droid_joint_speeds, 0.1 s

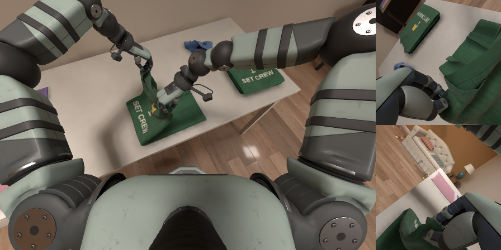R joints 121 17 55 106 4 -36 -91, 367 73 999, -9 19 -98, -42 88 21, 2, tips 13 25 104, 17 40 105, 5 39 106, -10 38 102. L joints 110 34 76 71 69 -28 -111, 566 182 999, -9 19 -98, -40 89 21, 0, tips 15 -38 102, 17 -51 104, 4 -49 105, -10 -47 102. Torso joints 723. Base. Head 0 66. Camera 118 -5 1432, 40 0 -92, 0 -100 0

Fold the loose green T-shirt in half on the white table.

[0.00, 0.07, -0.03, 0.02, -0.01, -0.03, -0.05, 1.00, 0.000, 0.000, 0.000, 0.000, 0.000, 0.000, 0.000, 0.000, 0.000, 0.000, 0.000, 0.000, 0.00, -0.08, -0.01, -0.04, 0.00, 0.01, 0.03, 1.00, 0.000, 0.000, 0.000, 0.000, 0.000, 0.000, 0.000, 0.000, 0.000, 0.000, 0.000, 0.000, 0.000, -0.002, 0.007, 0.00, 0.00, 0.00]
